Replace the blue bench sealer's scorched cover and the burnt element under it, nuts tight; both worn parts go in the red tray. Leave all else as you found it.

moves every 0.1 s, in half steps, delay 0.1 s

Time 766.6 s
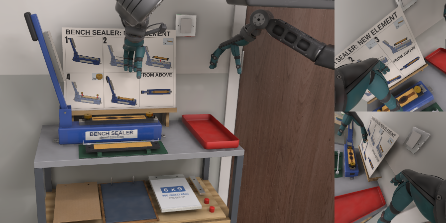C517 R560565608493600497418496557096t515488623i521606624m504606625r487607622e658547552 L478565572500600500523500403096t515512623i521394624m504394625r487393622e487499459

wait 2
Li501500500r500511501
Li502500500m501500500r500542494
Li502500500m502500500r502563467
Lr503551448
Lr503523456
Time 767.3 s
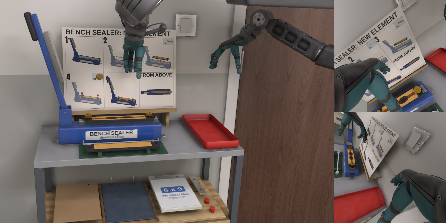C517 R560565608493600497418496557096t515488623i521606624m504606625r487607622e658547552 L478565572500600500523500403096t515512623i523395624m505394625r488450602e487499459

hold
Lr500500492
hold
hold
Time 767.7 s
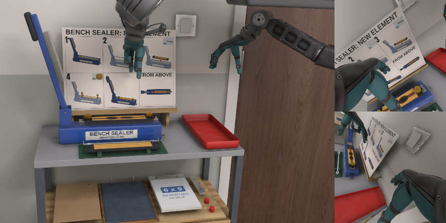C517 R560565608493600497418496557096t515488623i521606624m504606625r487607622e658547552 L478565572500600500523500403096t515512623i523394624m506394625r490460568e487499459

Ri501500500r500489501
Ri502500500m501500500r500458494
Ri502500500m502500500r502437467
Rm502500500r503449447
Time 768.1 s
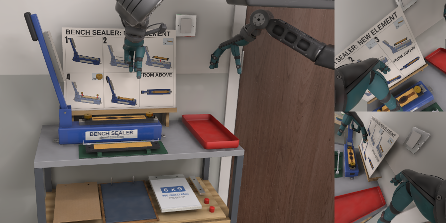C517 R560565608493600497418496557096t515488623i522605624m504606625r487577620e658547552 L478565572500600500523500403096t515512623i523394624m506394625r490460567e487499459

Rr502478457
Rr501496479
Rr500499493
Rt500501500i501499500m500499500r500500495 Lt500499500i501501500m500501500
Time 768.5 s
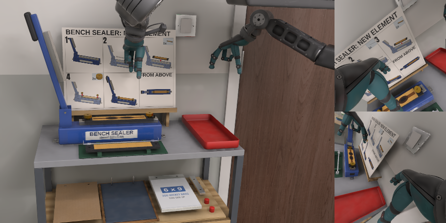C517 R560565607493600497418496557096t515488623i523606624m506606625r490539570e658547552 L478565572500600500523500403096t515512623i523394624m506394625r490460567e487499459

R501506497503504501500t500512501i500485501m500488500 L507506501t500488501i500515501m500512500e513512500
R502512490504508503500i500485501 L519514506504502500500i500515501e538532498
R505524479507514505500t500514501i500487500m500488500 L540526508510502502500t500486501i500513500m500512500e572550498
R505536472513522507500t500512500i500489500m500488500 L561536513513502502500t500488500i500511500m500512500e596558496
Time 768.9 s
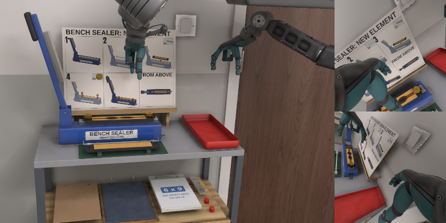C517 R561567606491600499420494560080t515499624i523591625m506595625r490540566e659547547 L481567573500600502522502402079t515501624i523409625m506405625r490460567e495505459

R506544465516526509500t500513500i500488500m500488500 L574542515514504504500t500487500i500512500m500512500e593548500
R505546463516528509500t500513500i500488500m500488500 L575544517515504503500t500487500i500512500m501512500
R503546464518528508500t500512500i500488500m500488500 L575544517515504503500t500488500i500512500m501512500
R503548464518528508500t500510500i500495500m500488500e498466408 L576546518515504503500t500490500i500505500m500512500
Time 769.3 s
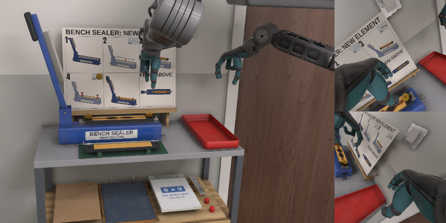C517 R562575600486598512433482572050t515514624i523577625m506581625r490540566e662542528 L495575576498599513520513403050t515486624i523423625m506419625r490460567e513513459

R505548463516528509500t500507500i500495500m500495500e497466422 L576546518515504503500t500493500i500505500m500505500e550514505
R506546465516528509500t500502500m500496500e494468433 L573544518517504502500t500498500m500504500e537510505
R502538470515524508500t500499500i500499500m500499500e490474447 L561536513514504501500t500501500i500501500m500501500
R501528477512516505500t501510498i500495499m500493498r500501499e488482465 L546528509510504502500t501490498i500505499m500507498r500499498
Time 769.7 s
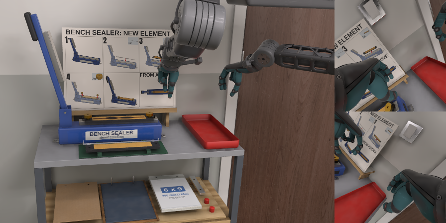C517 R562585593483595526450469581035t515522624i523571625m506572625r490540566e661535514 L510584580496597524517524404034t515478625i523429625m507428625r490460567e524516461

R502516490506510503500t500502500i500499500m500499500r500501500e493490483 L527516508505502502500t500498500i500501500m500501500r500499499
R501506497504504503500t501511498i500494499m500495499r500500499e499496494 Lt501489498i500506499m500505499r500499498
Rt499496501i500502501m500502501r500500501 Lt499504501i500498501m500498501r500500501
Ri500502500 L499500498i500498500
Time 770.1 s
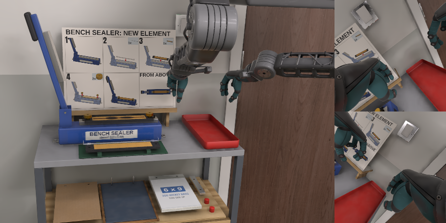C517 R562588591482593532456464582023t516529623i523567625m506568625r490541565e660534512 L515587581495596527516527405023t516471623i523433625m506432625r490459565e527517461

Rr500500501
Rt500498500 Lt500502500 B500504500
B500513500
B500526500
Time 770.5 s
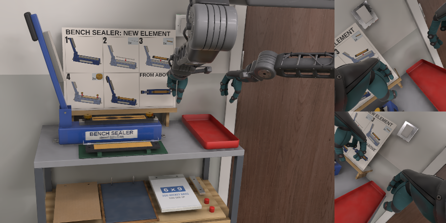C517 R562588591483593532456464582032t515523624i523570625m506570625r490540566e658534511 L514587581495596527516527405031t515477624i523430625m506430625r490460566e525517461

B500539500
B500551500
B500559500
B500564500
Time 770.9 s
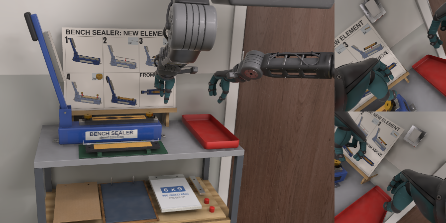C517 R545588587483593532456464582032t515524624i523570625m506570625r490540566e639534507 L497587577495596527516527405031t515476624i524430625m506430625r490460566e506517456

B500565500
B500564500
B501561500
B501554500
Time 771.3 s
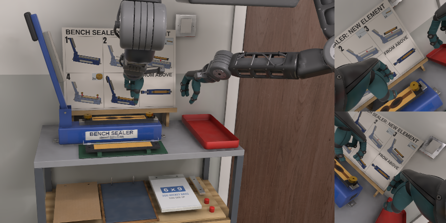C517 R518588580482593532456464582032t515524624i523570625m506570625r490540566e613534501 L470587571495596527516527405031t515476624i523430625m506430625r490460566e480517450

B500544500
B499533500
B500520500
hold
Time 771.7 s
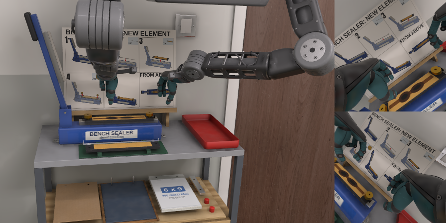C517 R501588576483593532456464582032t515524624i523570625m506570625r490540566e598534497 L453587566495596527516527405031t515476624i523430625m506430625r490460566e465517447

hold
hold
hold
hold
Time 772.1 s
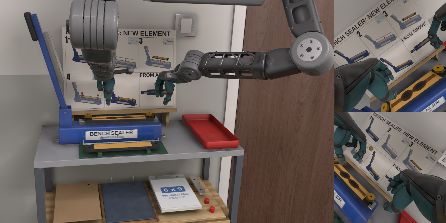C517 R501588576483593532456464582032t515524624i523570625m506570625r490540566e599534497 L453587567495596527516527405031t515477624i523430625m506430625r490460566e466517447

hold
hold
hold
R495502498497504499500e493504504 L492502498498498501500
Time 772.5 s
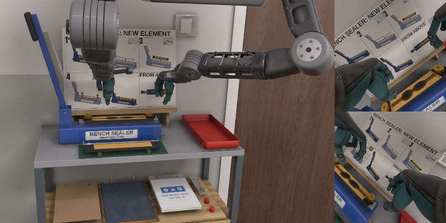C517 R501588576483593532456464582032t515524624i523570625m506570625r490540566e599534497 L453587567495596527516527405031t515477624i523430625m506430625r490460566e465517447

R489506497492510498500e481508508 L483506493495498503500
R480510497486516494500e465514512 L471512488490496503500e485502501
R475512495482522492500e453518514 L460514485487494505500e471504502
R470514495480524493500e445520516 L455516483485492506500e464504501
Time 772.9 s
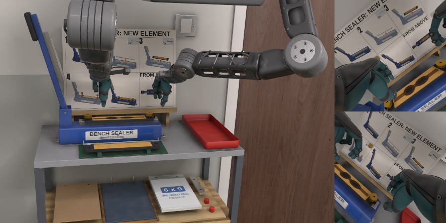C517 R497590575490597523466475591032t515523624i523570625m506570625r490540566e592537499 L446590564492598519518521404031t515476624i523430625m506430625r490460566e463517447

R472514495480524493500e444516519 L457516484485492506500e462504502
R478510496483520493500e456512519 L467512488488494504500e472502503
R486506499488514495500e469510514 L477508492493496504500e486502503
R495504498e486506508 L488506495496498502500e496502502
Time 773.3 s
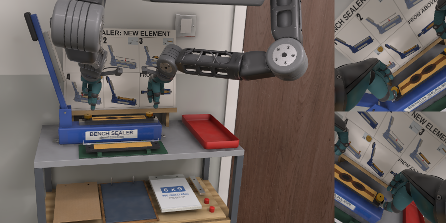C517 R493592575496599514477485596032t515523624i523570625m506570625r490540566e583539503 L440592561489599512522515403031t515476624i523430625m506430625r490460566e457518447

R499502498
L500500500
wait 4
R503500501
hold
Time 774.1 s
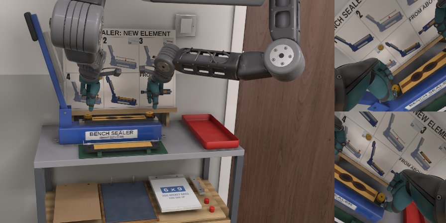C517 R493592574496599514477486596032t515523624i523570625m506570625r490540566e583540503 L440592561488599512522514403031t515476624i523430625m506430625r490460566e457518447

hold
hold
R500504504495500498500e498504510 L502504504496500500500
R503510510490500498500e501510522 L506510508490500498500
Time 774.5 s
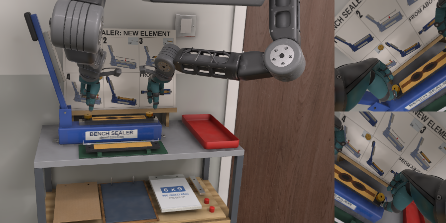C517 R494593574497599512477487596032t515523624i523570625m506570625r490540566e583540504 L440593561488599510522513403031t515477624i523430625m506430625r490460566e457518448

R507516517485500497500e504518537 L511516517485498497500
R509524518482500496500e505520547 L513522520482498496500
R506528515486500496500e509520550 L511528517486498496500
R503528510492500498500e512516548 L505528509492500498500
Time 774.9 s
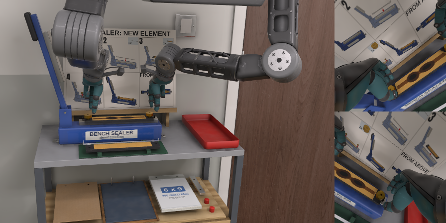C517 R495597578499600502477498597032t515523624i523570625m506570625r490540566e584544512 L442597564491600500523502403031t515477624i523430625m506430625r490460566e456525454

R501524502e511512537 L503524501
R504516498497500499500e511506524 L501516497
R506508481e514500504 L504508482
R500502466 L500504466
